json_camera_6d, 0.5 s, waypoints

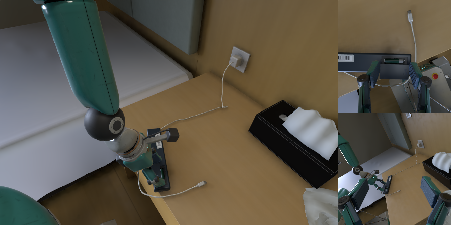R 308 145 164, -36 -61 70, 85 8 52, 96. L -31 157 517, 37 61 70, 15 71 -69, 58. Camera 1058, 2 -70 -71
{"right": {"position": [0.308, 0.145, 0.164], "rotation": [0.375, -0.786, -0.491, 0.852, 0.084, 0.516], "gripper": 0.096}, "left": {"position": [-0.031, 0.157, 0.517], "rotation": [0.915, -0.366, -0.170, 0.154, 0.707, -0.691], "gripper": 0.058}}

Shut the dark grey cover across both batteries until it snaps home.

{"right": {"position": [0.308, 0.145, 0.164], "rotation": [0.374, -0.786, -0.491, 0.853, 0.083, 0.516], "gripper": 0.096}, "left": {"position": [-0.018, 0.165, 0.529], "rotation": [0.909, -0.377, -0.175, 0.165, 0.715, -0.680], "gripper": 0.052}}
